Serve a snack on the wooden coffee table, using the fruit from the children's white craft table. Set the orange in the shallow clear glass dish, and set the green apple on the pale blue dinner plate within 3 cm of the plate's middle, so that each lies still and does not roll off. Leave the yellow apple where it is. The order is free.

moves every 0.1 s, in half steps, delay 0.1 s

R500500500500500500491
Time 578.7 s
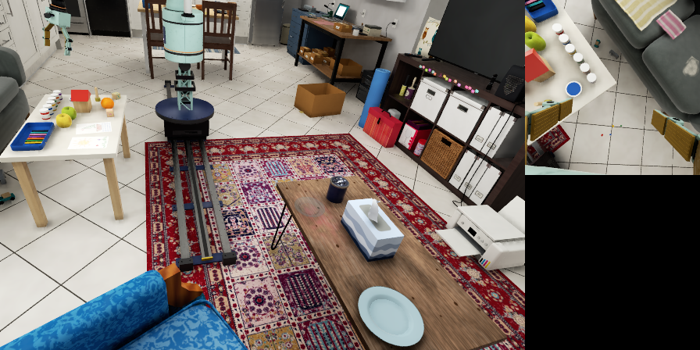C534 R187653774480597486412489547176e239461808

R513512493501500503500
R533530483503498506476
R559546470503494511500
R576552463502492514462
R587548455499492515500
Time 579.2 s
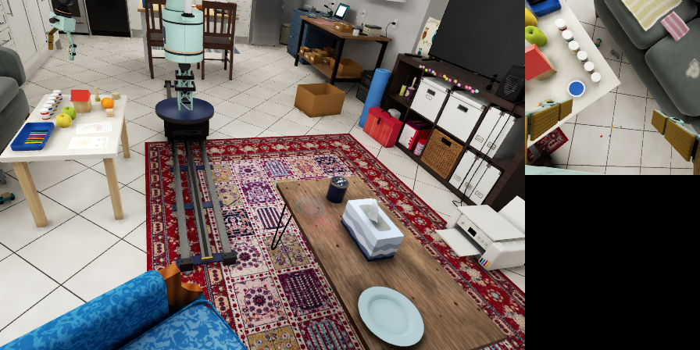C534 R195660769476596487412484544176e241464802

R592542453497492514460
R595536452494490511460
R596534453493488510460
R596532453489488508469
R600534455488488505478
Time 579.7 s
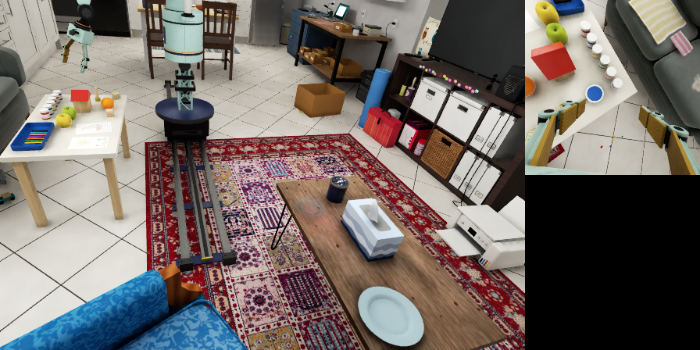C534 R219670758466592481411475538122e252473782

R598534458487490503500
R600534459486490502500
R599532461484488501500
R602532465485488499500
R602530467484488496500
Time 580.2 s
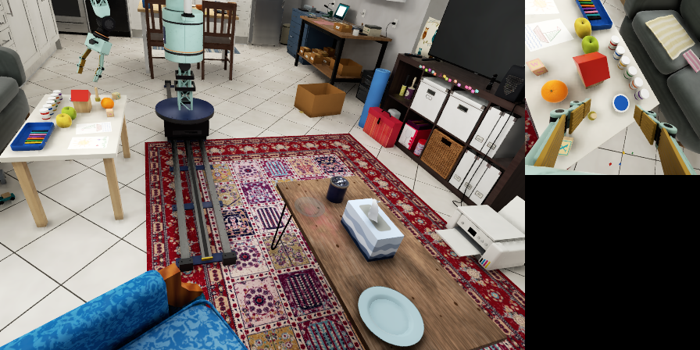C534 R245678747465588468409476532107e264485764

R603528470485488494500
R604522473483490494500
R605516476482490491500
R600512482484490492500
R586506486487490491500
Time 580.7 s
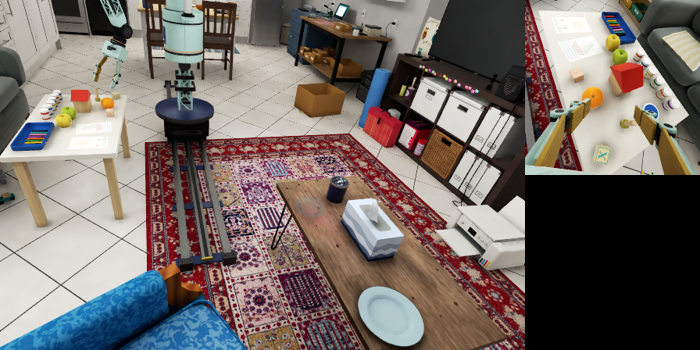C534 R272684740471584454405483528107e277498750

R561504491490492493500
R527502496494496495500
hold
hold
hold
